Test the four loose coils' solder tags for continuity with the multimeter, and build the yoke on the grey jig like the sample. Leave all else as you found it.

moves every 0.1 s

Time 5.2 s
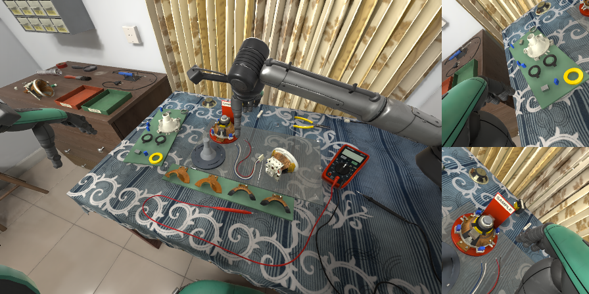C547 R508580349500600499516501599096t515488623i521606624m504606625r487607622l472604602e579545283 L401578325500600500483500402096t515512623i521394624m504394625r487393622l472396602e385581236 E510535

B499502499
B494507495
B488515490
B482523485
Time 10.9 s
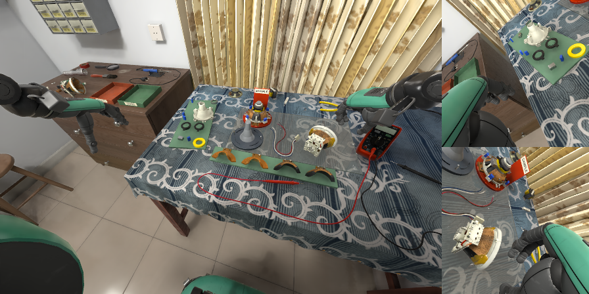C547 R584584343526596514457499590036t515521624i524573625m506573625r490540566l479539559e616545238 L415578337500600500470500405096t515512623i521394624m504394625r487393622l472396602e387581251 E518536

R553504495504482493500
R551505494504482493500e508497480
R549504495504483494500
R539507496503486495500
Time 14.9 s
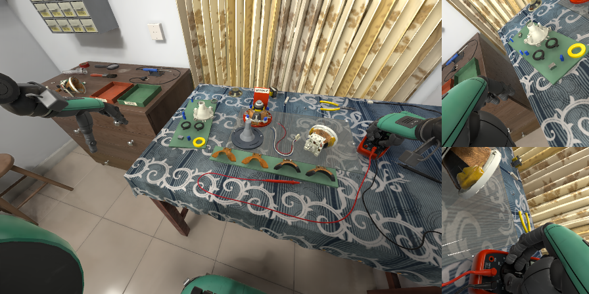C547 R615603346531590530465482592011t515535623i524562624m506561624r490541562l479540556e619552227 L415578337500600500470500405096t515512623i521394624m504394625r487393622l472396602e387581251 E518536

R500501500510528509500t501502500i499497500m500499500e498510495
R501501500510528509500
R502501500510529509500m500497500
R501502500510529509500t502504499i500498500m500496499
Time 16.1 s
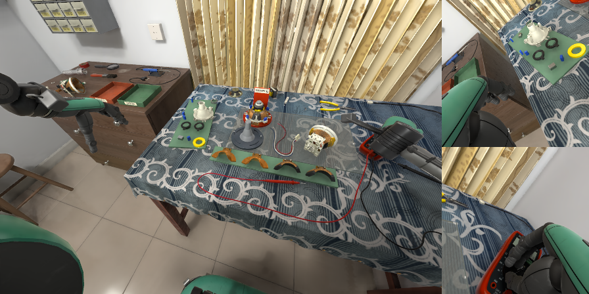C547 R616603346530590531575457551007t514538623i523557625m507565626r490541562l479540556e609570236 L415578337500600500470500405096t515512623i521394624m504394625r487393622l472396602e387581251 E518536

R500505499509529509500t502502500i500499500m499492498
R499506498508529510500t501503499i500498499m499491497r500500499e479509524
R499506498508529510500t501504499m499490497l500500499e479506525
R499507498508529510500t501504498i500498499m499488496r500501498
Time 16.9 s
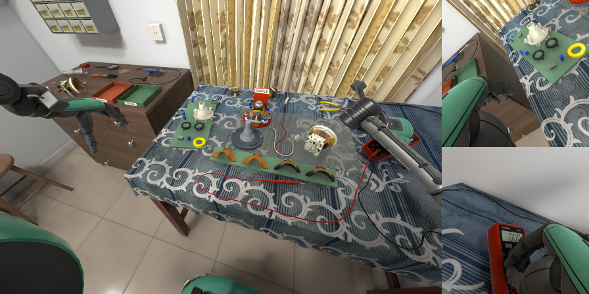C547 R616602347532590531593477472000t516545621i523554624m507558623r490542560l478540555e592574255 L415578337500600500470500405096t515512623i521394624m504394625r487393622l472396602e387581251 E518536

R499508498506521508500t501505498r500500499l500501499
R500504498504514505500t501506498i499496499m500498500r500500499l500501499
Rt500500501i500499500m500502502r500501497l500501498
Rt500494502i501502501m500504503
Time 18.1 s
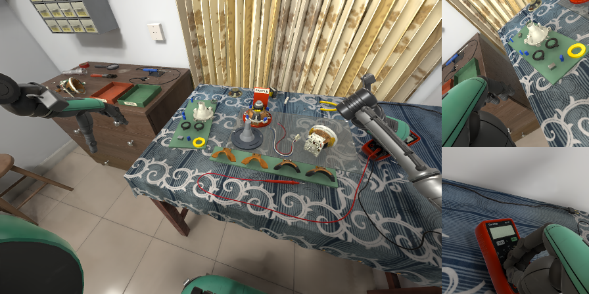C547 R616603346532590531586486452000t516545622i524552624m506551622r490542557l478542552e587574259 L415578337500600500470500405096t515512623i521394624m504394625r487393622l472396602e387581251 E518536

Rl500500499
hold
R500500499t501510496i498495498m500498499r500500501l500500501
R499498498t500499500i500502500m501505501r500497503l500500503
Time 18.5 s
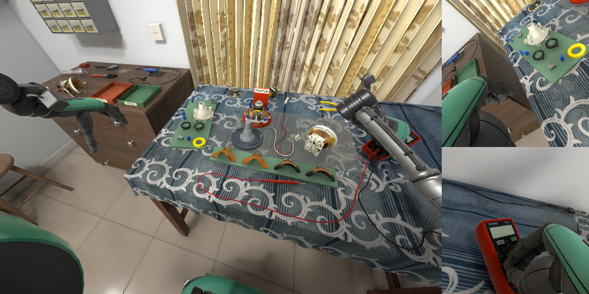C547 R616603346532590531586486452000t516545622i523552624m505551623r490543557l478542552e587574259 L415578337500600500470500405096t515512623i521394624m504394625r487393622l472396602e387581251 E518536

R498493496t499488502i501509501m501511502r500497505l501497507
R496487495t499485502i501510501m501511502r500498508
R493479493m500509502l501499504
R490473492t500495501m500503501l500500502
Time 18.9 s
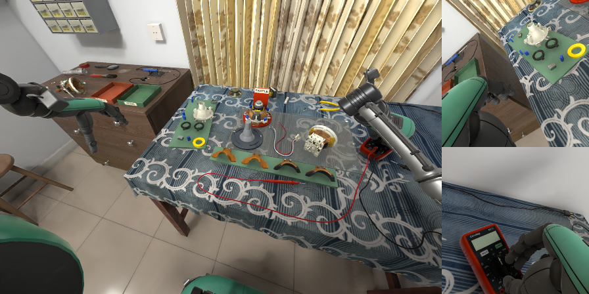C547 R613597344532590531586486452016t515531624i524563625m506563625r490540565l479539558e588574258 L415578337500600500470500405096t515512623i521394624m504394625r487393622l472396602e387581251 E518536

R488472494501499500500i499501500r500500502e486512501
R492479494500500500500r500500501l500500501e471523502
R496489494e473520502
R499495496e488508501
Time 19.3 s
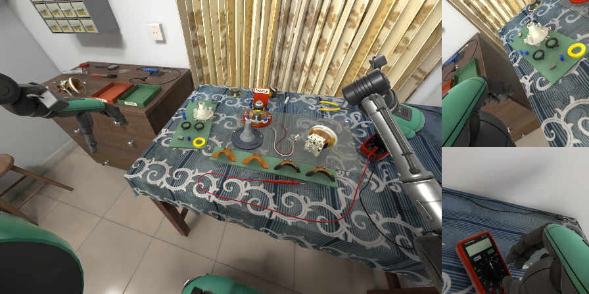C547 R611590341531590531587487452017t515531624i523563625m506563625r490540566l478539559e582580259 L415578337500600500470500405096t515512623i521394624m504394625r487393622l472396602e387581251 E518536

Re497502501
hold
hold
hold
hold
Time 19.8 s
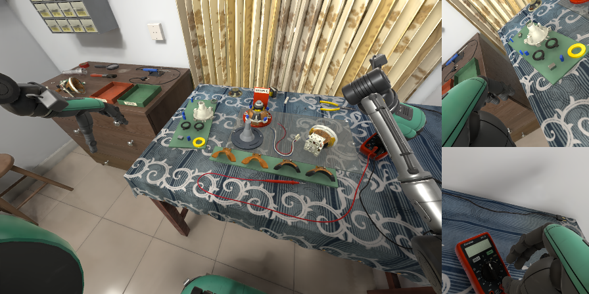C547 R611589341532590531587486452017t515531624i523563625m506563625r490540566l478539560e581580259 L415578337500600500470500405096t515512623i521394624m504394625r487393622l472396602e387581251 E518536

R501501500497495498500
R502501501494489497500
R503502501493484495500
R503502501493483494500
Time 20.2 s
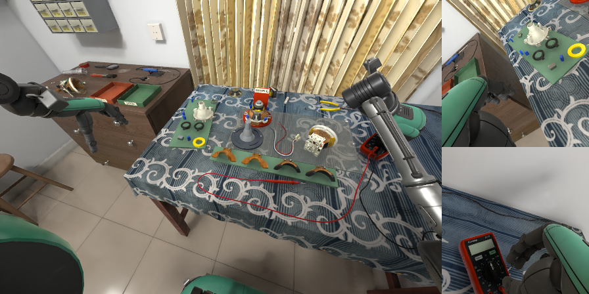C547 R611590342531590529591480464017t515531624i523563625m506563625r490540566l478539560e583581257 L415578337500600500470500405096t515512623i521394624m504394625r487393622l472396602e387581251 E518536

R502503501492482494500
R502502502491482495500
R503502502491482495500
R503502501492482494500
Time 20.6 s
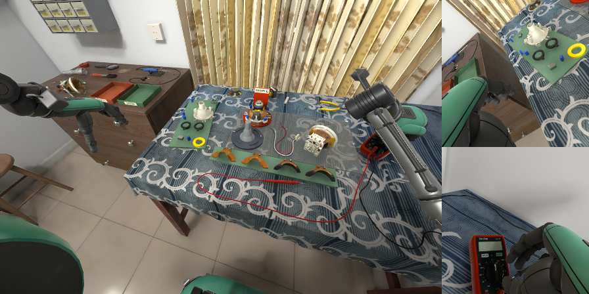C547 R612591342532591527595470490017t515531624i523563625m506563625r490540566l478539560e588582252 L415578337500600500470500405096t515512623i521394624m504394625r487393622l472396602e387581251 E518536

R503503501492482494500
R502502501492482494500
R502502502492482495500e515496486
R502502502492482494500
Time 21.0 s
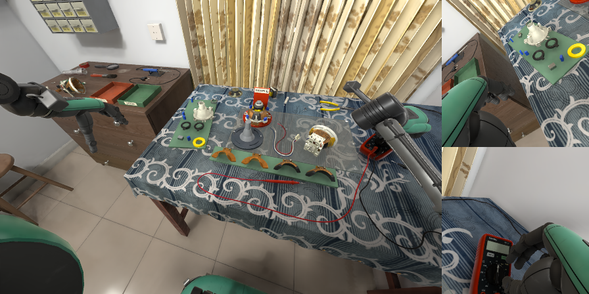C547 R613592343533591525591462518017t515531624i523563625m506563625r490540566l478539560e593582246 L415578337500600500470500405096t515512623i521394624m504394625r487393622l472396602e387581251 E518536

R503502502492483494500
R503503501492483495500
R503502501492482495500
R502502501492482495500
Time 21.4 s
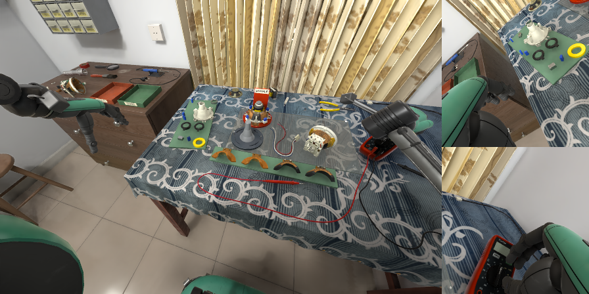C547 R614593344535591523580459543017t515531624i523563625m506563625r490540566l478539560e599580241 L415578337500600500470500405096t515512623i521394624m504394625r487393622l472396602e387581251 E518536

R502502501492482494500
R502502502492482494500
R503502501492482495500
R502503501492482496500
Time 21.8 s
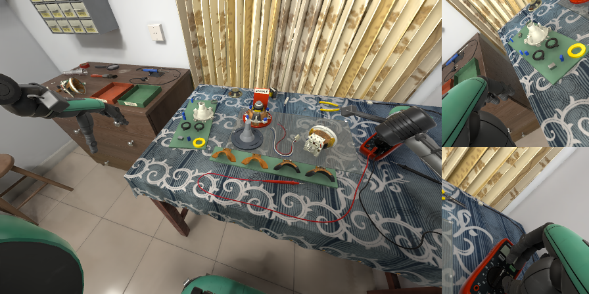C547 R615595344537591521563459566017t515531624i523563625m506563625r490540566l478539560e604578236 L415578337500600500470500405096t515512623i521394624m504394625r487393622l472396602e387581251 E518536

R502502501493481496500e515489487
R502503501493481496500
R502502500493481496500
R501502500492482496500
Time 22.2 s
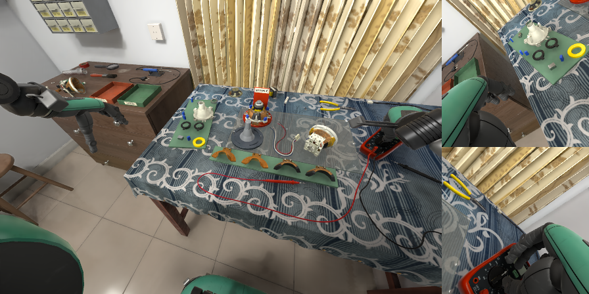C547 R616595344537591522541463583017t515531624i523563625m506563625r490540566l478539560e609574231 L415578337500600500470500405096t515512623i521394624m504394625r487393622l472396602e387581251 E518536

R502502500492482496500
R502503501492482496500
R502503501493481496500
R502503500493481496500
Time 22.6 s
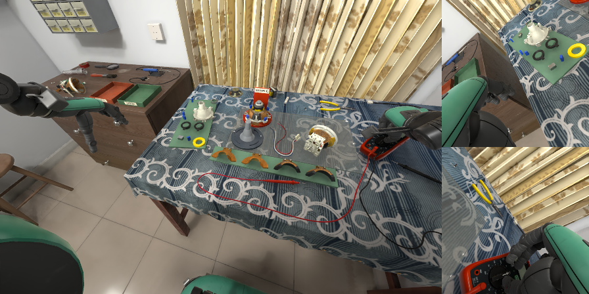C547 R616597345537590521516471594017t515531624i523563625m506563625r490540566l478539560e612570228 L415578337500600500470500405096t515512623i521394624m504394625r487393622l472396602e387581251 E518536

R501503500493481496500
R501503500492482496500
R502503501492482496500
R502503501492481496500
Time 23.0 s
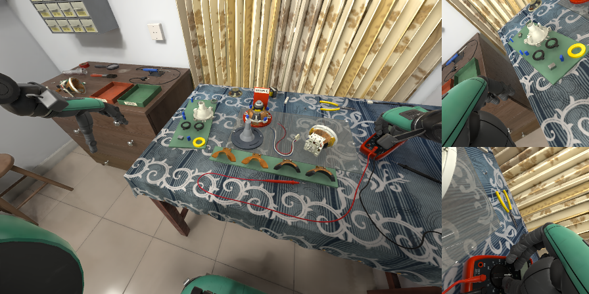C547 R617598345537590521490481598017t515531624i523563625m506563625r490540566l478539560e614566228 L415578337500600500470500405096t515512623i521394624m504394625r487393622l472396602e387581251 E518536

R501503501493481496500
R501503500493481496500
R502502500492482496500
R502503500492482496500
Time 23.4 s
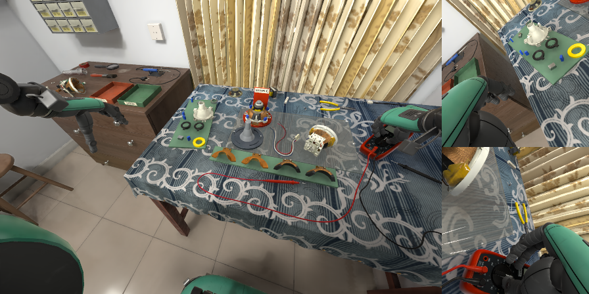C547 R617599345537590522464492593017t515531624i523563625m506563625r490540566l478539560e615562229 L415578337500600500470500405096t515512623i521394624m504394625r487393622l472396602e387581251 E518536

R502507501494486497500
R504510502496490498500
R504511502498495499500
R504508502
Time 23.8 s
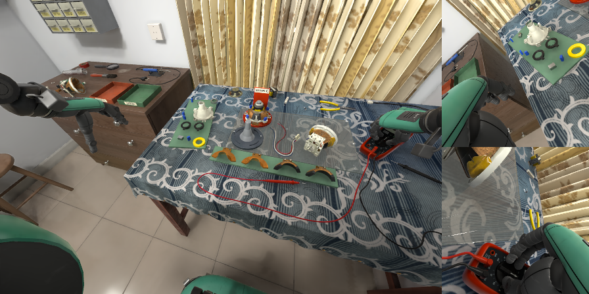C547 R619602346537591522450499587017t515531624i523563625m506562625r490540566l478539560e614562232 L415578337500600500470500405096t515512623i521394624m504394625r487393622l472396602e387581251 E518536

R502505501
hold
R502505500m500501501
hold
Rm500502501
R502504500i500495500m500497501
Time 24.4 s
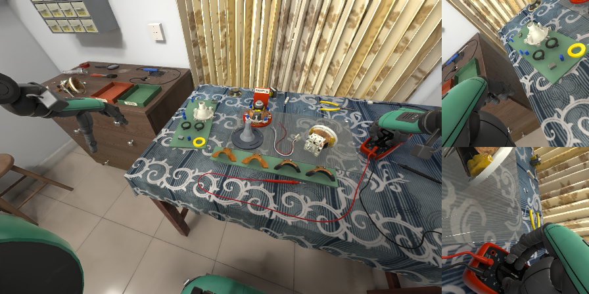C547 R619603347537590522450499587018t515530625i523563625m506562625r490540566l478539560e614563233 L415578337500600500470500405096t515512623i521394624m504394625r487393622l472396602e387581252 E518536

R501502500m500496501
R501501499i500495500
R501501499i500500499m500496501
Rm500495500
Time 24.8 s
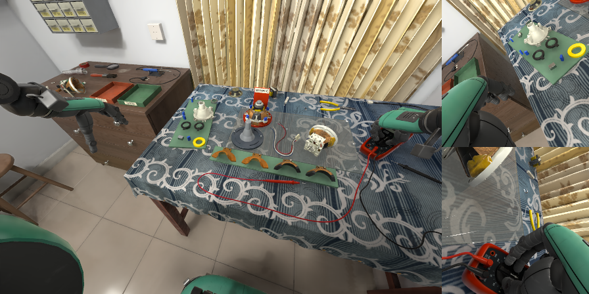C547 R619602346536590522450499587014t515530625i524560626m506557625r490540566l478539560e614562232 L415578337500600500470500405096t515512623i521394624m504394625r487393622l472396602e387581251 E518536

Rm500495500
Ri500501501m500495500
Rt501509498i500497500m500497499r500500499l501500499
R501502499501503500500t502517495i499493498m500494496r500500497l501500497
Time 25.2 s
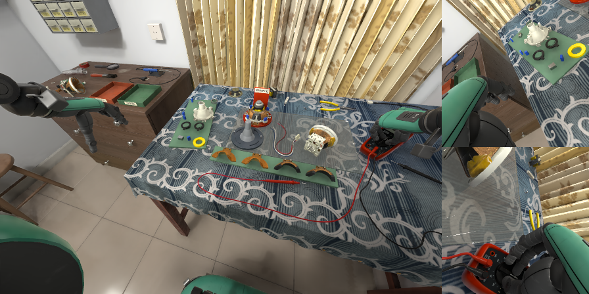C547 R619602346537590522450499587008t515533624i524560625m506552625r490540566l479539559e614562232 L415578337500600500470500405096t515512623i521394624m504394625r487393622l472396602e387581251 E518536

R501503499503509502500t502522492i498490496m499492494
R500503499506517504500t501513496i499494498m499493496r500500497l501500497
R500503500509523506500t501506498i500499500m499493497r500500497
R501504500511527506500t501498501i501503502m500497500l500500498
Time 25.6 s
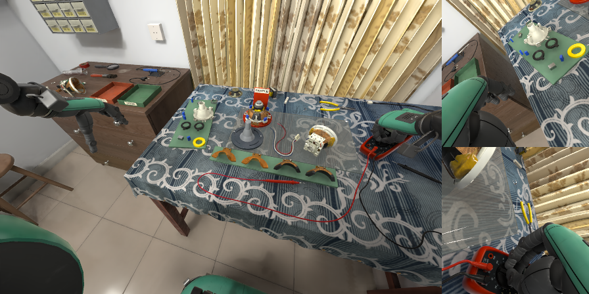C547 R619602346537590522468490594000t515542622i523553623m506552624r490540562l479539556e614564230 L415578337500600500470500405096t515512623i521394624m504394625r487393622l472396602e387581252 E518536

R501504500512529506500t501498501m500498500r500501499l500501499
R501505499512529507500e494514496
R502505499512529507500
R502505499511529507500
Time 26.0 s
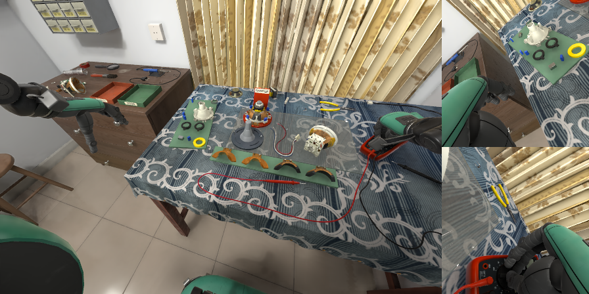C547 R619602347537590522502475597000t513540622i523556625m506554625r490540561l479540555e613569228 L415578337500600500470500405096t515512623i521394624m504394625r487393622l472396602e387581251 E518536

R502506499511530507500
R501506499511530507500
R501506499512529507500l500500501
R501506499512529507500r500500501
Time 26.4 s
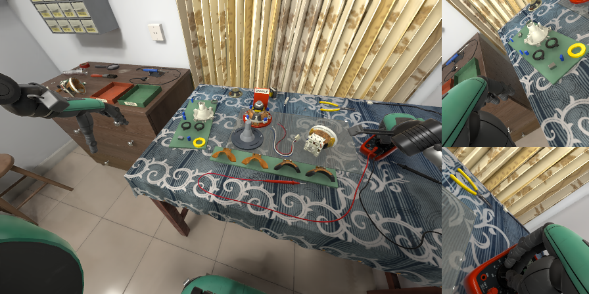C547 R619602347537590522545462581000t514540622i523556625m506555626r490541561l479540555e606577232 L415578337500600500470500405096t515512623i521394624m504394625r487393622l472396602e387581251 E518536

R501506499511529507500
R501507499511530507500e479513520
R501507499511530507500e479510522
R500507500511529507500e478508523
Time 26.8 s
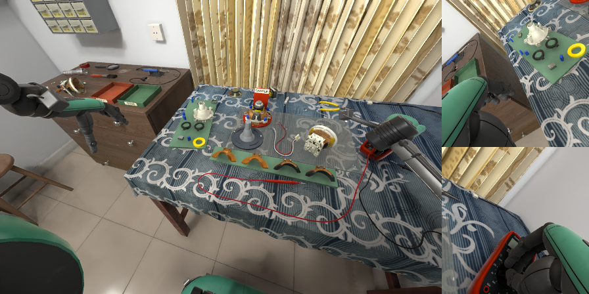C547 R619602347537590522575457550000t515541622i523556625m506556626r490540562l479540556e598582240 L415578337500600500470500405096t515512623i521394624m504394625r487393622l472396602e387581252 E518536

R500507500511529507500
R500507499512529507500
R500507499512530507500
R500507500511529507500
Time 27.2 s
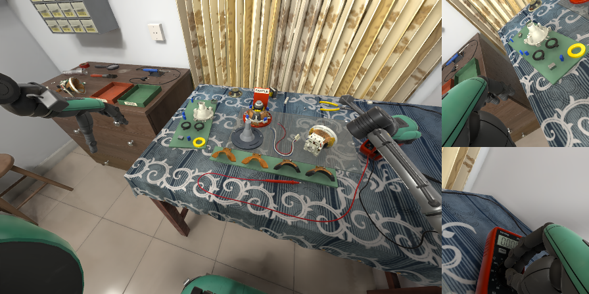C547 R619602347537590522591460511000t516542622i523556625m506555626r490540562l479540556e589584249 L415578337500600500470500405096t515512623i521394624m504394625r487393622l472396602e387581252 E518536

R500507500511529507500
R500507500511529507500
R500506500512529507500
R499506501512529507500
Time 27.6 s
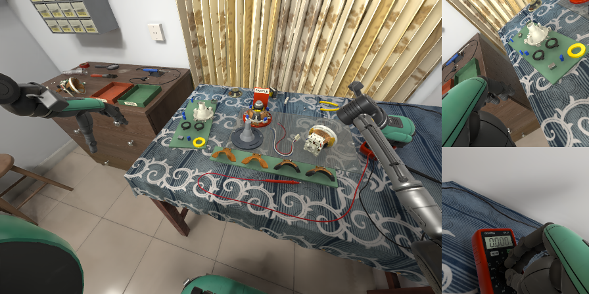C547 R620602346537590522590470469000t516541622i523556625m506555625r490540562l479540556e580581259 L415578337500600500470500405096t515512623i521394624m504394625r487393622l472396602e387581252 E518536

R499506501512529507500
R499506501510526506500
R499505501508521505500
R499505501506513504500
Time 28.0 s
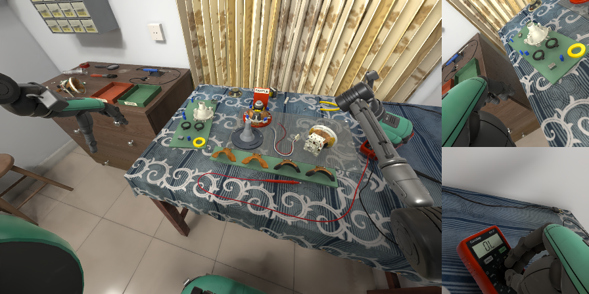C547 R620603346537590521576483437000t516541622i523556625m506555625r490540562l479540556e573573268 L415578337500600500470500405096t515512623i521394624m504394625r487393622l472396602e387581252 E518536

R499506501503506502500
R499506501501502501500
hold
hold
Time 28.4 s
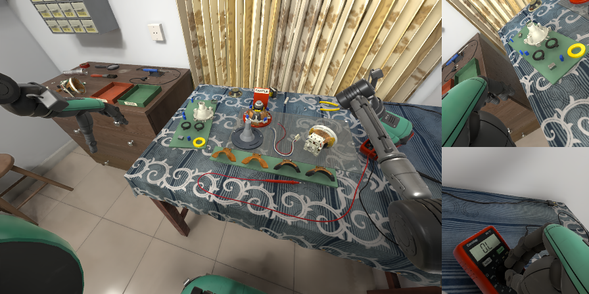C547 R620603346537590521572486432000t516540622i523556625m506556626r490540562l479540556e573571269 L415578337500600500470500405096t515512623i521394624m504394625r487393622l472396602e387581252 E518536

R499504501m500497499
R499502501m500499500
R499501501t500499500i500501500m500501500
R498499501t500498500i500502500m500501500
R496493499t500497500i500503500m500502500
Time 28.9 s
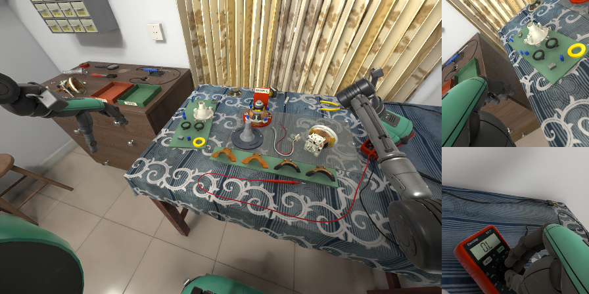C547 R619602346537591521573486433003t516539622i523557625m507558626r490540562l479540556e572571269 L415578337500600500470500405096t515512623i521394624m504394625r487393622l472396602e387581251 E518536

R493485497t500496500i500504500m500502500
R491477495m500504499
R489472494t500496501i500503500m500504499r500500502l500500502
R490475494t500496502m500503500e495502500
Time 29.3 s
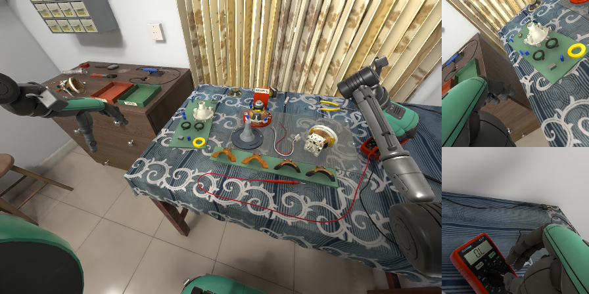C547 R615593344537591522573487433012t515535623i523561625m507562625r490540563l479540557e573572268 L415578337500600500470500405096t515512623i521394624m504394625r487393622l472396602e387581251 E518536

R492481495r500500502e488504502
R495491497t500498501i500501501r500500502l500500501e488504502
Rt500498500r500500502
R501499500l500499501
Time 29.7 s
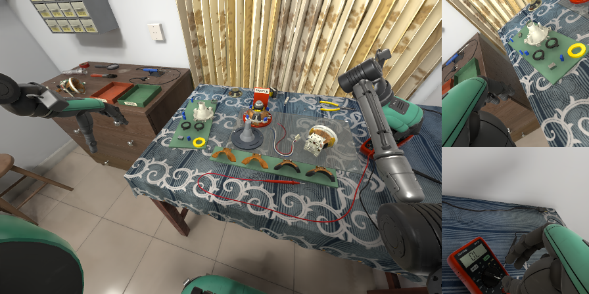C547 R613589343536591521573487433016t515531624i523563626m507563625r490540565l478540558e569574269 L415578337500600500470500405096t515512623i521394624m504394625r487393622l472396602e387581251 E518536

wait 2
Rl501500501
hold
Li499500500m500507500r500502500
Li497500500m500533494r500520501l501508504
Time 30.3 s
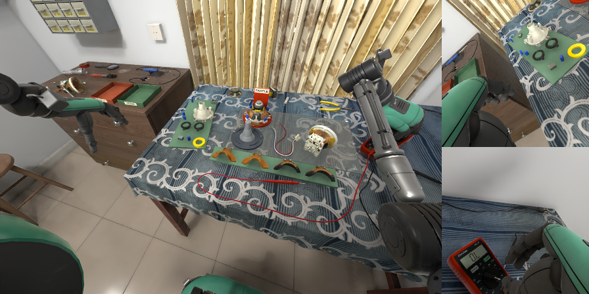C547 R614589343537591522573487433017t515531624i523563626m507563625r490540566l479539560e570574269 L415578337500600500470500405096t515512623i520394624m504399625r487395622l472396602e387581251 E518536

Li495500500m501555473r501551487l503537506
Li495500500m502550457r502561457l507561486
Lm502526462r502540448l506552460
Lm501507479r502514464l504525456
